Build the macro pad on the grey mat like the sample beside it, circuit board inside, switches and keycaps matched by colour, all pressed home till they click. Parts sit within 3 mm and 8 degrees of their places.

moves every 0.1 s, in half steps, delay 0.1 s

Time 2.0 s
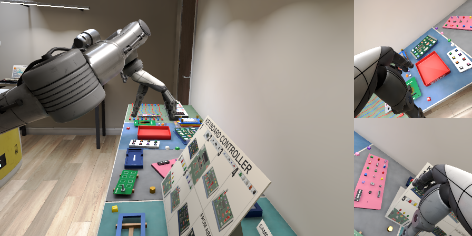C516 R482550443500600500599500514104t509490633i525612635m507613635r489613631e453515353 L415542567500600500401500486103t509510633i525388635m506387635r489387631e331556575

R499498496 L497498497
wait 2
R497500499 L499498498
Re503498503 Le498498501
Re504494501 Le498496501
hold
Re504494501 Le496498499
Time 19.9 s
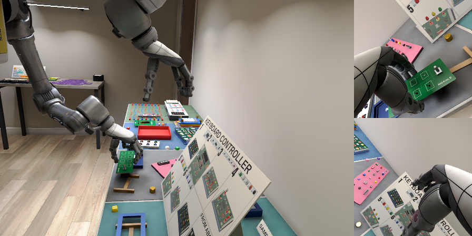C516 R493528416505600503585494553104t509490633i525612635m507613635r489613631e451455319 L455602461502599510401504487054t513484634i526413635m506414635r489455564e359561506

L507482595492498501500e486478566
L507494601490498501500e481474570
L506498597490498501500e482474565
L505502578492498501500e486478551
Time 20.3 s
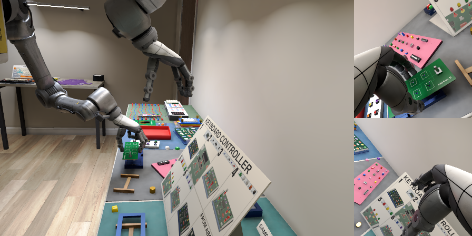C516 R493528416505600503585494553104t509490633i525612635m507613635r489613631e451455319 L457599479502600504401502485054t513484634i526413635m506414635r489455564e357557518

L503504554496498499500
L500504525
L498500507499500498500
hold
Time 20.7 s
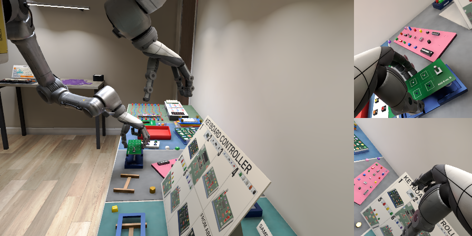C516 R493528416505600503585494553104t509490633i525612635m507613635r489613631e451455319 L458600489502600500401502485054t513484634i526413635m506414635r489455564e354553526

hold
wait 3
L499500498
hold
hold
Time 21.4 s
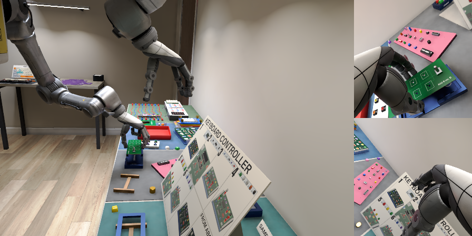C516 R493528416505600503585494553104t509490633i525612635m507613635r489613631e451455319 L458600489502600500401502485054t513484634i526413635m506414635r489455564e354553526

hold
L498520501501500502500
L498542501
L498548501501502502500
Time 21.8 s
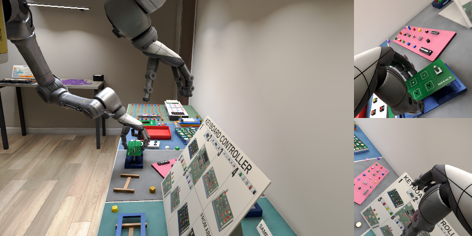C516 R493528416505600503585494553104t509490633i525612635m507613635r489613631e451455319 L458603489501600501401501485054t513484634i526413635m506414635r489455564e354553526

L498536501
L498526501t500494499r500499499
L497520499
L497510499
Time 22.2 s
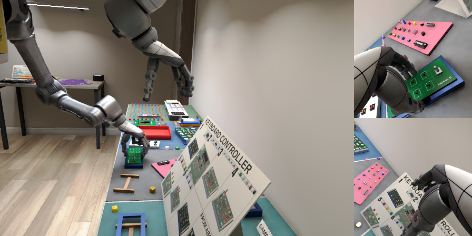C516 R493528416505600503585494553104t509490633i525612635m507613635r489613631e451455319 L458611489500600501401500485054t513484634i526413635m506414635r489455564e353555523

hold
hold
L498498501
L501498502
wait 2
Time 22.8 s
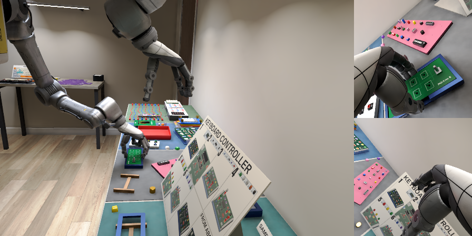C516 R493528416505600503585494553104t509490633i525612635m507613635r489613631e451455319 L458612489501600501401501485054t513484634i526413635m506414635r489455563e353555523

L498498501
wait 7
Lt500497500i500501500m500501500
Lt500501500i500501500m500501500
Li500499500m500499500
hold
L498498501t500501500i500498500m500498500
Li500498500
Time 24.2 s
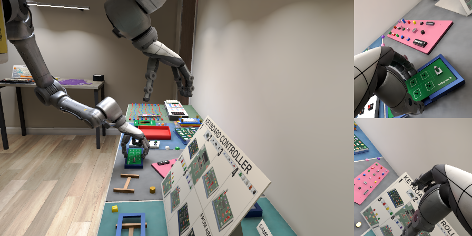C516 R493528416505600503585494553104t509490633i525612635m507613635r489613631e451455319 L459612489501600501401501485057t513486634i526413635m506413635r489455563e353555523

Lt499504500i500496500m500496500r500501502
Lr500502505
Lr500501505
Lr500501505
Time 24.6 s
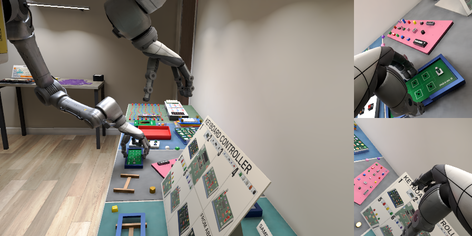C516 R493528416505600503585494553104t509490633i525612635m507613635r489613631e451455319 L459611489501600501401501485064t512489634i526409635m507409635r489456567e353555523

L498496501
L498492501
L498482501
L499472498r500500501
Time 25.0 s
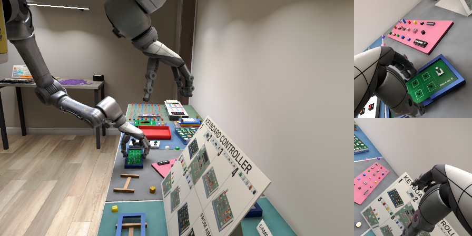C516 R493528416505600503585494553104t509490633i525612635m507613635r489613631e451455319 L459611489501600501401501485065t512490634i526409635m507408635r489457571e353555523

L499454498e510490518
L497436499499500496500
L498426501500500494500
L496426499500500494500
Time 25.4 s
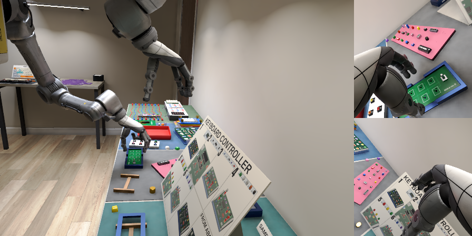C516 R493528416505600503585494553104t509490633i525612635m507613635r489613631e451455319 L459602489502600500401502485065t512490634i526409635m507408635r489457572e354553526

L497442499501500496500
L498470501
hold
hold
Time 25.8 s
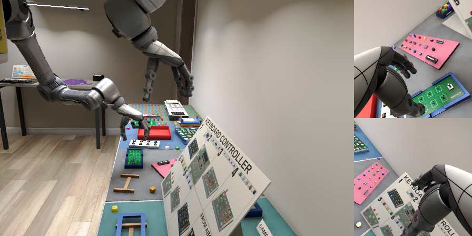C516 R493528416505600503585494553104t509490633i525612635m507613635r489613631e451455319 L459591489505600501401505485065t512490634i526408635m507408635r489457572e354552528

hold
B500502498
B502508492
B504518483
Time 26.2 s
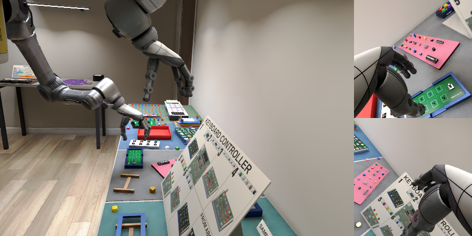C516 R493528416505600503585494553104t509490633i525612635m507613635r489613631e450455319 L459591489505600501401505485065t512490634i526408635m507408635r489457572e354552528

L499500503 B506528474
B508537466
B510545459
B512552452
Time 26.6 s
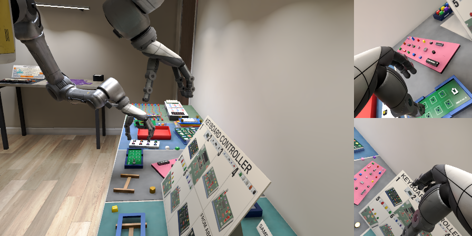C516 R494528415505600503588494547104t509490633i525612635m507613635r489613631e445455322 L464591491505600500400505492065t512490634i526408635m507408635r489457572e362552537

B514558445
B516564440
B517567437
B517570435
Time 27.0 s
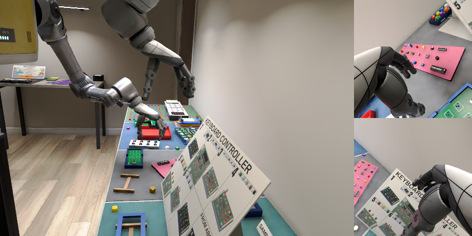C516 R494528415506600502594494533104t509490633i525612635m507613635r489613631e431455330 L476591494505600500400505507065t512490634i526408635m507408635r489457572e383552556

B517571433
B518571433
B518569435
B517566438
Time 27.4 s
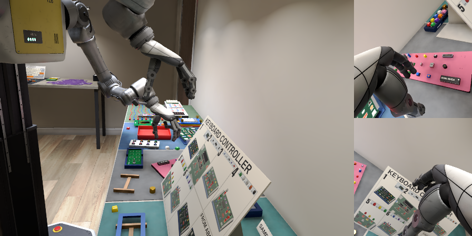C516 R495528416506600501599494515104t509490633i525612635m507613635r489613631e417455343 L493591497505600498404505526065t512490634i526408635m507408635r489457572e412552574

B515562442
B513557447
B511550453
B510542460
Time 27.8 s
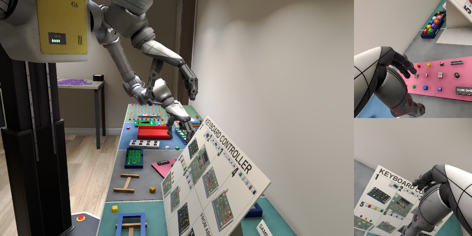C516 R496528415506600500600494498104t509490633i525612635m507613635r489613631e407455357 L507591495504600498409505542065t512490634i526408635m507408635r489457572e441552585

B508534468
B505525476
B503516485
hold
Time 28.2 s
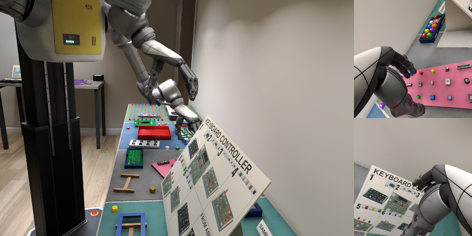C516 R496528415506600499599494488104t509490633i525612635m507613635r489613631e402455365 L516591494504600497414505551065t512490634i526408635m507408635r489457572e458552589

hold
hold
hold
hold
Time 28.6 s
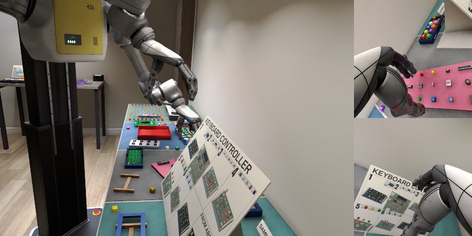C516 R496528414506600499599494487104t509490633i525612635m507613635r489613631e401455366 L516591493504600497414505551065t512490634i526408635m507408635r489457572e460552590

hold
hold
hold
hold
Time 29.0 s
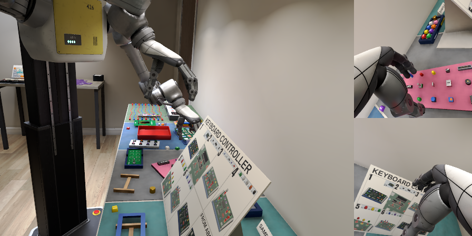C516 R496528415506600499599494487104t509490633i525612635m507613635r489613631e401455367 L516591493504600497414505551065t512490634i526408635m507408635r489457572e460552590

L497498505500498500500
L494498534500488500500
L492498570500476500500
L489498603500464500500
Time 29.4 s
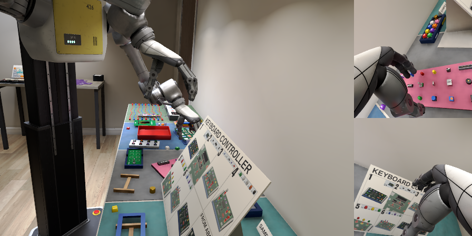C516 R496528414506600500599494487104t509490633i525612635m507613635r489613631e401455367 L516591495504600497413505549065t512490634i526408635m507408635r489457572e458552591

L487498623500456500500
L486500632502452499500e426494555
L484500632502452499500e427490552
L481498631502452499500e423488547
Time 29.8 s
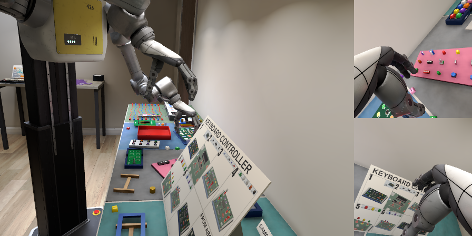C516 R496528415506600499599494487104t509490633i525612635m507613635r489613631e401455367 L513591522505600498402505518065t512490634i526408635m506408635r489457572e440551605

L479498630502450499500e421488542
L475498631502450499500e422486537
L471500632502450499500e422486533
L466500630502450499500e422484526
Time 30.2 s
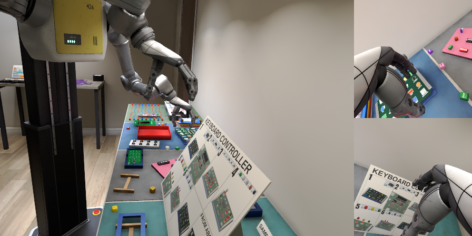C516 R496528414506600500599494487104t509490633i525612635m507613635r489613631e401455367 L509591549505600500401505484065t512490634i526408635m506408635r489457572e423548614

L461498627502450499500e422484520
L456498627502450499500e422482514
L454500625502448499500e425482509
L449500623502448499500e427480504
